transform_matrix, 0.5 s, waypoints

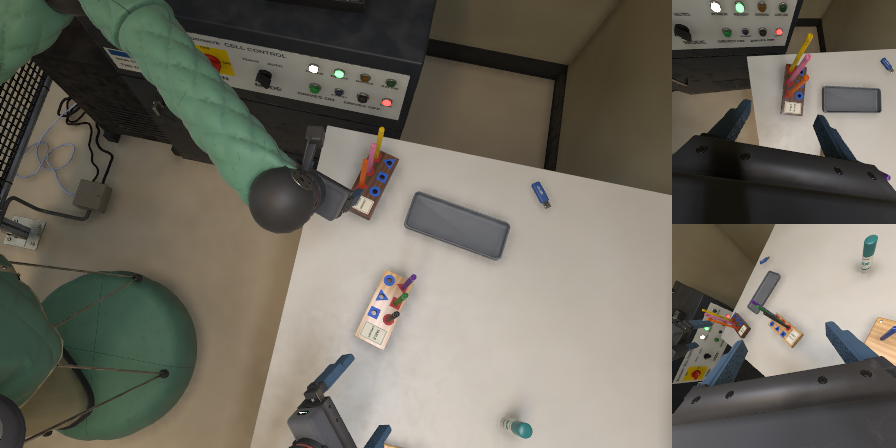R 549 -553 1082, 76 8 -65, -18 -92 -34, 110. L 736 -257 1026, 52 13 -85, 31 -95 5, 88. Camera 551 -482 1865, 16 19 -97, 77 -64 1
right matrix: 0.625 -0.183 0.759 0.549 -0.373 -0.924 0.084 -0.553 0.686 -0.336 -0.646 1.082; gripper: 0.110
left matrix: 0.797 0.312 0.518 0.736 0.289 -0.949 0.126 -0.257 0.530 0.049 -0.846 1.026; gripper: 0.088

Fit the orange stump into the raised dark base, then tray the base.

right matrix: 0.624 -0.181 0.760 0.549 -0.372 -0.924 0.085 -0.553 0.687 -0.336 -0.644 1.081
left matrix: 0.780 0.403 0.479 0.747 0.342 -0.915 0.214 -0.305 0.524 -0.003 -0.851 0.955
